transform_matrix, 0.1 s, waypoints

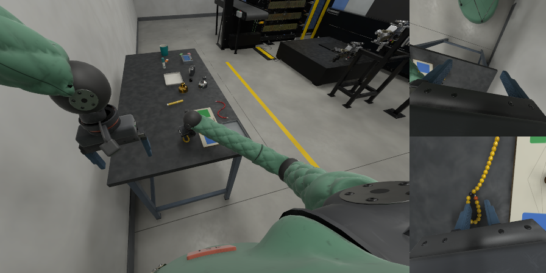R 765 -147 873, 41 8 -91, 18 -98 0, 30. L 434 89 1210, 0 0 -100, 0 100 0, 110. Camera 134 -28 1566, 63 -23 -75, -34 -94 0
right matrix: 0.894 0.177 0.412 0.765 0.159 -0.984 0.076 -0.147 0.419 -0.003 -0.908 0.873; gripper: 0.030
left matrix: -1.000 -0.001 -0.001 0.434 -0.001 1.000 0.002 0.089 0.001 0.002 -1.000 1.210; gripper: 0.110

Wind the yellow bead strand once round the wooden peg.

right matrix: 0.896 0.166 0.412 0.768 0.153 -0.986 0.066 -0.147 0.418 0.004 -0.909 0.865; gripper: 0.023
left matrix: -1.000 0.000 -0.001 0.435 -0.001 1.000 0.001 0.089 0.001 0.001 -1.000 1.210
